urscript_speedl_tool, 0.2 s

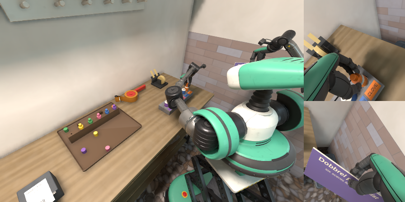R 681 375 855, 0 100 0, -1 0 100, 0, tips 16 39 124, 24 53 126, 7 52 125, -10 43 56, -22 42 51. L 309 616 976, 17 98 -5, 39 -12 -91, 20, tips 14 -29 124, 24 -63 125, 6 -64 125, -10 -43 56, -22 -42 50. Base. Camera 717, 1 63 77, 100 -2 0

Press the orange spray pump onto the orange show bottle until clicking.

speedl(in_tool([0.000, 0.000, 0.000, 0.00, 0.00, 0.00]), a=5) # right
rq_move(255) # right
set_thumb([-0.008, 0.000, 0.000]) # right
set_index([0.000, 0.000, 0.000]) # right
set_middle([0.000, 0.000, 0.000]) # right
set_ring([0.000, 0.000, 0.000]) # right
set_little([0.000, 0.000, 0.000]) # right
speedl(in_tool([0.000, 0.000, 0.000, 0.00, 0.00, 0.00]), a=5) # left
rq_move(198) # left
set_thumb([-0.002, 0.024, 0.005]) # left
set_index([-0.002, -0.015, 0.003]) # left
set_middle([0.000, -0.008, 0.003]) # left
set_ring([0.000, 0.000, 0.000]) # left
set_little([0.000, 0.000, 0.000]) # left
set_base([0.000, 0.000, 0.00])
